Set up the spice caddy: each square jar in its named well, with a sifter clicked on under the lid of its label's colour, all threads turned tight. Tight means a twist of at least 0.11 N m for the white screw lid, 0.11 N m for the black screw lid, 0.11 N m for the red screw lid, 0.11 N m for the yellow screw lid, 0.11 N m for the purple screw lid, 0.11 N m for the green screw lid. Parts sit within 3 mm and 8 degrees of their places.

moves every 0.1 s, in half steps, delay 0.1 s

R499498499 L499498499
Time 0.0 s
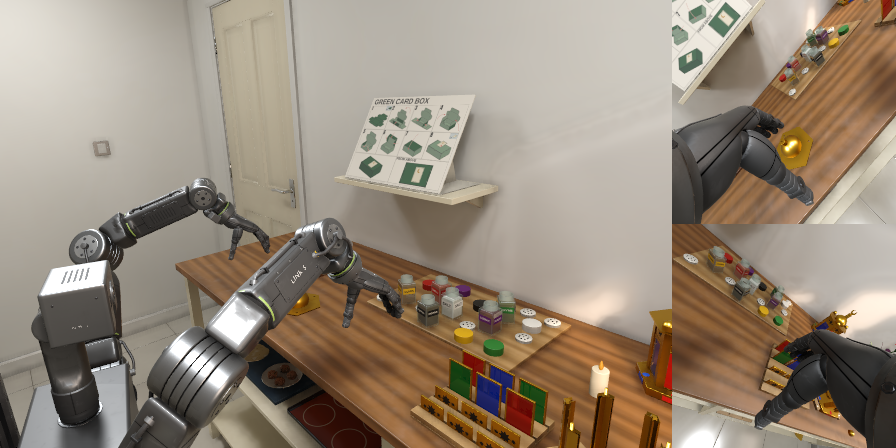C517 R511604440500600500591500542081t513490603i518589604m503590605r489590602l476588586e453582367 L438601530500600500409500457081t513510603i518411604m503410605r489410602l476412586e349586505

R500496497 L499496499
R500488497e501490501 L499488496e503490500
R497478497e500478500 L499476496e501478501
R497464497e501464499 L499464496e500464500
R497452497e503454500 L497452497e503454500
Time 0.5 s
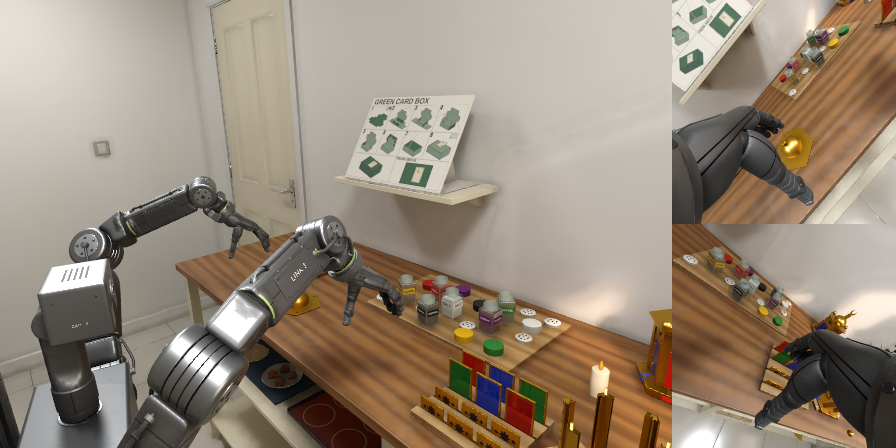C517 R512602440500600500591500542081t513490603i518589604m503590605r489590602l476588586e453581368 L438600530500600500409500457081t513510603i518411604m503410605r489410602l476412586e349585505

R499442496e503450503 L499440499e504446499
R500434497e501448507 L499432499e506442497
R499434499e500446506 L500434497e506442497
R499438499e501446504 L499438496e504442499
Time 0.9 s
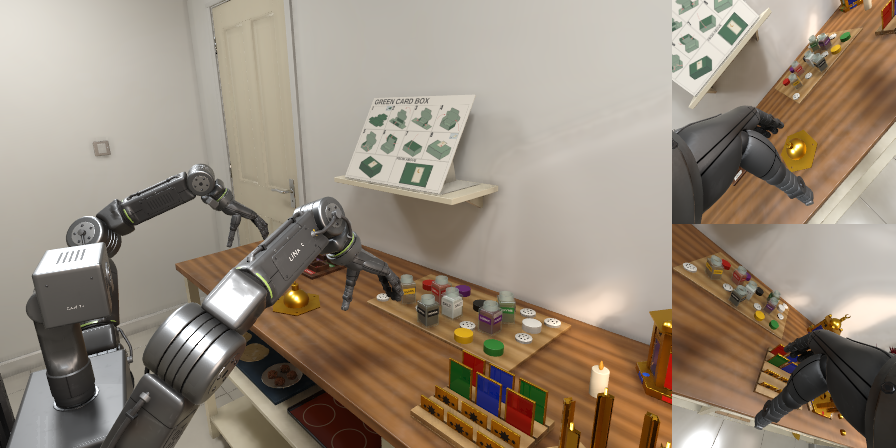C517 R511594440500600500591500542081t513490603i518589604m503590605r489590602l476588586e453573368 L438591530500600500409500457081t513510603i518411604m503410605r489410602l476412586e350577505

R497442497e501446501 L497442497e503444500
R497444497e501446501 L499444499e503446500
R497446497e500446500 L499446499e501446501
R499446499e501446501 L499446499e501446501
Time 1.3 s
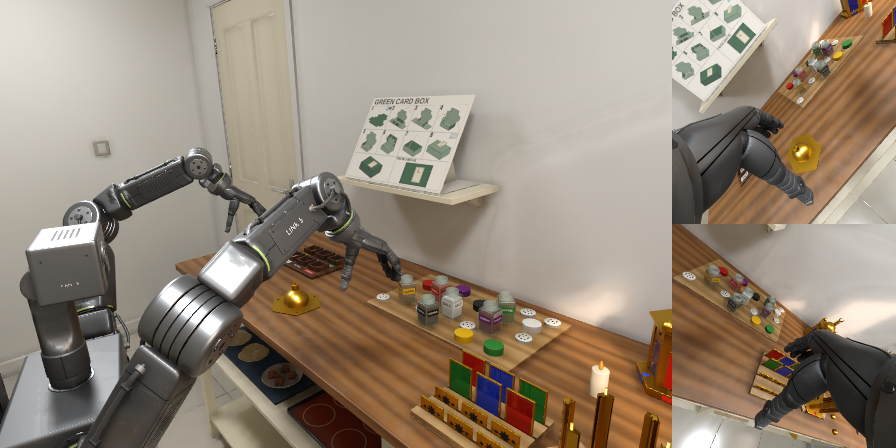C517 R511584440500600500591500542081t513490603i518589604m503590605r489590602l476588586e453564368 L438581530500600500409500457081t513510603i518411604m503410605r489410602l476412586e350567505

R500444497e501446501 L497444497e503444500
R500446497e501446501 L499444496e501446501
R499444496e501446501 L499444496e503444500
R497444497e501446501 L500444497e503444500
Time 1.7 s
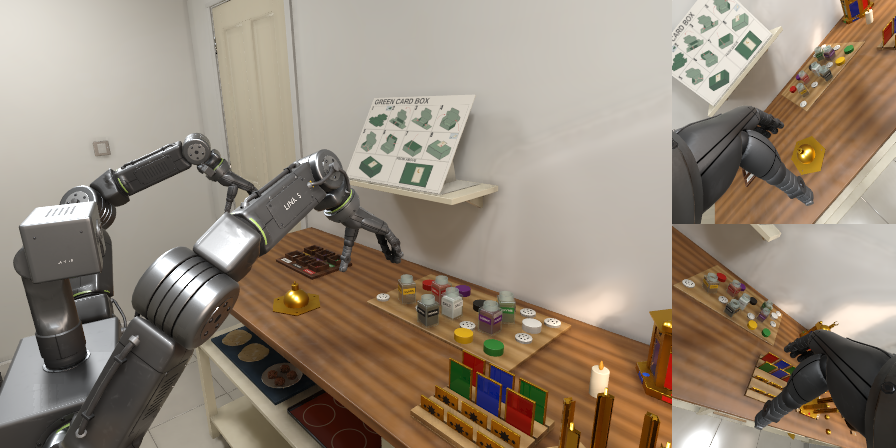C517 R512575440500600500591500542081t513490603i518589604m503590605r489590602l476588586e453555368 L438572530500600500409500457081t513510603i518411604m503410605r489410602l476412586e350558505

R497444497e501446501 L499444499e503444500
R499444499e501446501 L499444499e503446500
R500444497e501446501 L497442497e503446500
R500446497e501446501 L499444496e501446501
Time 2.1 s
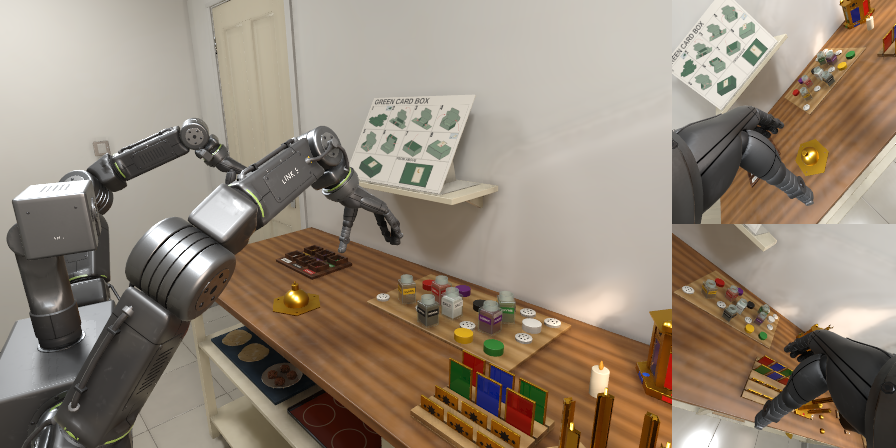C517 R511566440500600500591500542081t513490603i518589604m503590605r489590602l476588586e453545368 L438563530500600500409500457081t513510603i518411604m503410605r489410602l476412586e350549505

R499446496e501446501 L499444496e501444501
R497444497e501446501 L499444496e503444500
R497444497e501446501 L497444497e503444500
R497448497e503446500 L497448497e500446500
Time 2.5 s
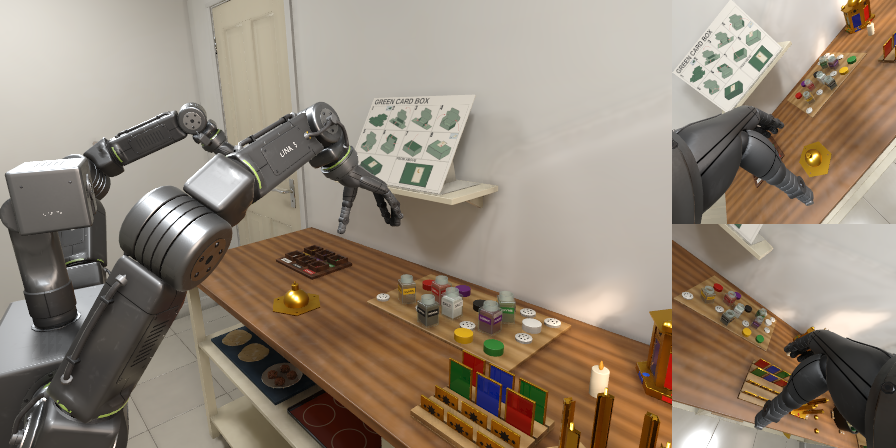C517 R511557440500600500591500542081t513490603i518589604m503590605r489590602l476588586e453536368 L438554530500600500409500457081t513510603i518411604m503410605r489410602l476412586e350540505

R499458496e502446496 L499458499e497448503
R500470497e503460497 L499470499e498462504
L500482497
hold
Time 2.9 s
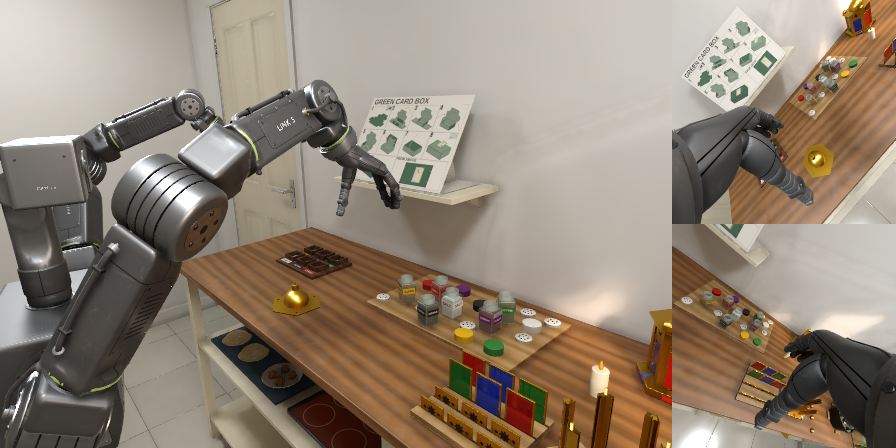C517 R511549440500600500591500542081t513490603i518589604m503590605r489590602l476588586e453527367 L438546530500600500410500457081t513510603i518411604m503410605r489410602l476412586e349532505

hold
hold
hold
hold
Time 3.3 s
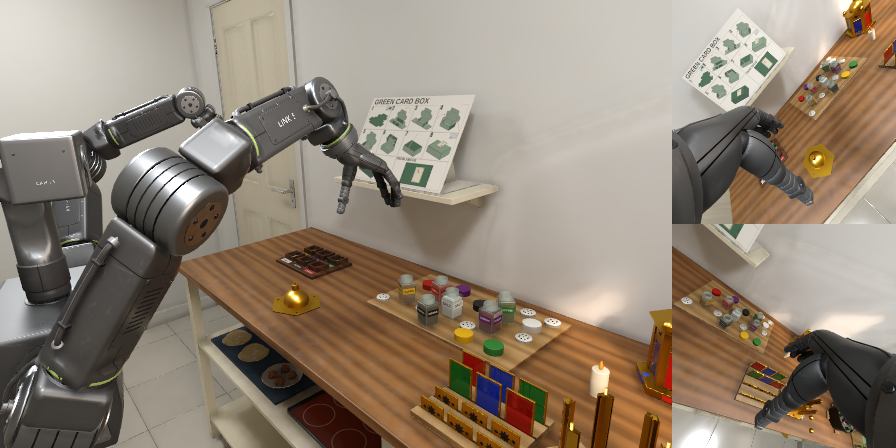C517 R512549440500600500591500542081t513490603i518589604m503590605r489590602l476588586e453527367 L438546530500600500409500457081t513510603i518411604m503410605r489410602l476412586e349531505

B501502497
B504507488
R499498499 B508515476
B513522463
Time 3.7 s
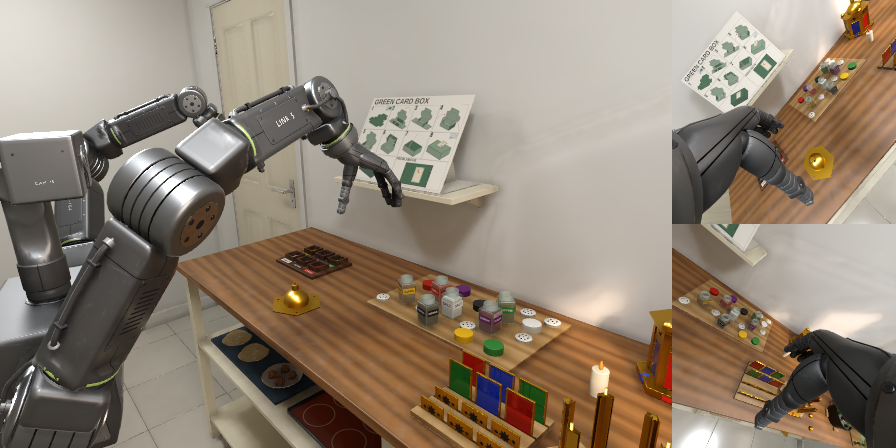C517 R512548438500600500592500540081t513490603i518589604m503590605r489590602l476588586e452527368 L441545530500600500409500460081t513510603i518411604m503410605r489410602l476412586e351531507

B518529452
B522535442
L499500501 B524540434
B527543427
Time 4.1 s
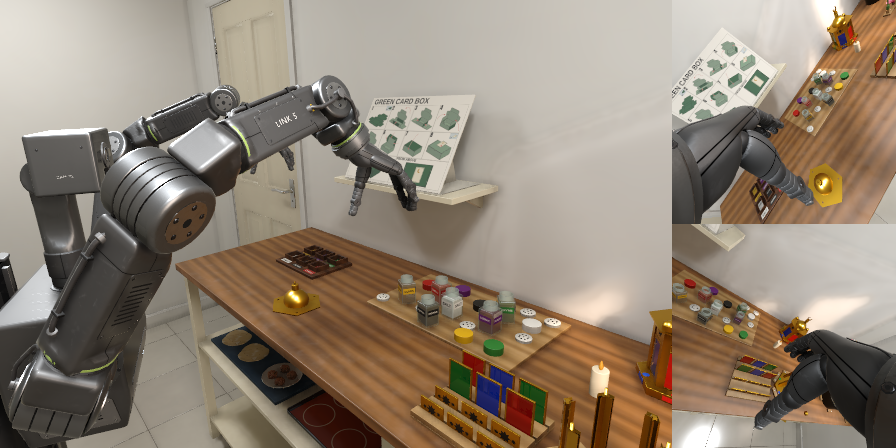C517 R518548432500600500597500526081t513490603i518589604m503590605r489590602l476588586e449527371 L462545534500600500403500474081t513510603i518411604m503410605r489410602l476412586e367531522

B529545423
B529545422
B529545423
B528543426
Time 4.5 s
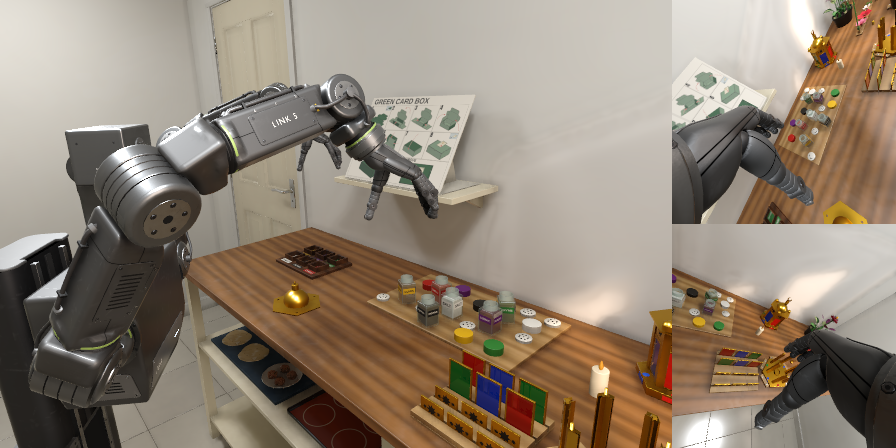C517 R525548421500600500600500503081t513490603i518589604m503590605r489590602l476588586e443527376 L492546533500600500400500496081t513510603i518411604m503410605r489410602l476412586e397531542

B526540432
B522536439
B518531448
B514525459
